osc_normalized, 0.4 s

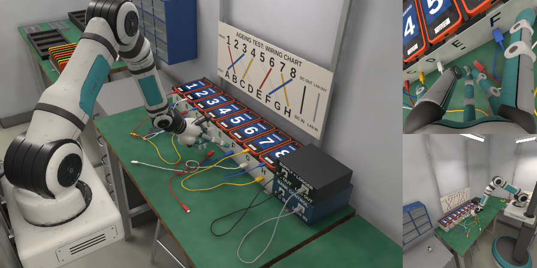R 622 302 60, 69 5 -72, -71 -11 -69, 0, tips 0 -6 147, 106 -34 135, 7 6 149, -6 5 151, -107 -35 134. Base. Camera 34 -646 861, 43 71 -57, 85 -52 -1

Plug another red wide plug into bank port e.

[0.002, -0.016, -0.020, -0.002, 0.002, 0.035, 1.00, 0.000, -0.022, 0.001, 0.009, 0.004, -0.004, 0.004, 0.013, 0.001, -0.015, 0.015, 0.000, 0.003, 0.000, 0.003, 0.000, 0.000, 0.000]
